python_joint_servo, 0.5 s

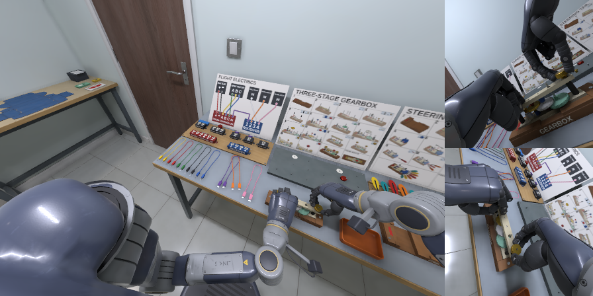R joints 67 70 -86 113 74 -65 -3, 437 -168 81, 0 -1 -100, 69 73 -1, 17, tips 13 30 124, 24 62 125, 6 63 125, -10 42 57, -22 41 51. L joints -66 3 2 100 -81 -64 75, 435 -66 71, 77 -2 -63, -63 1 -77, 0, tips 21 -44 80, 17 -47 124, 6 -43 74, -10 -40 66, -22 -38 60. Torso joints 509. Base. Camera 104 34 574, 64 31 -70, 43 -90 0
right.servo_j([1.165, 1.221, -1.504, 1.975, 1.295, -1.127, -0.046])
right.gripper.move(0.017)
right.move_thumb(0.013, 0.030, 0.124)
right.move_index(0.024, 0.062, 0.125)
right.move_middle(0.006, 0.063, 0.125)
right.move_ring(-0.010, 0.042, 0.057)
right.move_little(-0.022, 0.041, 0.051)
left.servo_j([-1.155, 0.048, 0.037, 1.747, -1.415, -1.117, 1.307])
left.gripper.move(0.000)
left.move_thumb(0.021, -0.044, 0.080)
left.move_index(0.017, -0.047, 0.124)
left.move_middle(0.006, -0.043, 0.074)
left.move_ring(-0.010, -0.040, 0.066)
left.move_little(-0.022, -0.038, 0.060)
torso.move(0.509)
base.move(0.000, 0.000, 0.000)

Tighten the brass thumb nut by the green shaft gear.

right.servo_j([0.953, 1.119, -1.511, 2.151, 0.620, -1.595, 1.108])
right.gripper.move(0.001)
right.move_thumb(0.017, 0.049, 0.118)
right.move_index(0.022, 0.054, 0.122)
right.move_middle(0.005, 0.053, 0.121)
right.move_ring(-0.010, 0.042, 0.056)
right.move_little(-0.022, 0.042, 0.051)
left.servo_j([-1.154, 0.045, 0.038, 1.733, -1.410, -1.118, 1.312])
left.move_thumb(0.021, -0.044, 0.081)
left.move_index(0.019, -0.036, 0.119)
left.move_middle(0.006, -0.043, 0.075)
left.move_ring(-0.010, -0.041, 0.066)
left.move_little(-0.022, -0.039, 0.061)
base.move(0.000, 0.000, -0.001)
